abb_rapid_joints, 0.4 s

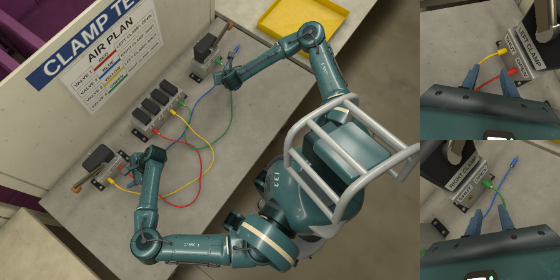R joints 104 39 -125 103 54 -75 -65, 553 -281 101, 49 -42 -76, -65 -76 0, 35. L joints 86 41 -102 93 -132 91 114, 560 309 93, 36 54 -76, 83 -55 0, 46. Torso joints 396. Base. Camera 145 322 1213, 22 -27 -94, -79 -62 -1
T_ROB_R: MoveAbsJ [103.6,39.0,-125.2,102.6,54.1,-74.8,-64.6], vmax, fine, tool0;
T_ROB_R: g_MoveTo 35.1;
T_ROB_L: MoveAbsJ [85.6,40.9,-101.9,93.3,-131.9,91.1,114.4], vmax, fine, tool0;
T_ROB_L: g_MoveTo 46.1;
Set_torso [396.3];
Set_base [0.0,0.0,0.0];

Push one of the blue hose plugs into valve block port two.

T_ROB_R: MoveAbsJ [101.3,48.8,-123.4,97.6,53.6,-76.9,-66.0], vmax, fine, tool0;
T_ROB_R: g_MoveTo 75.1;
T_ROB_L: MoveAbsJ [82.8,31.7,-99.3,84.9,-126.5,102.7,128.8], vmax, fine, tool0;
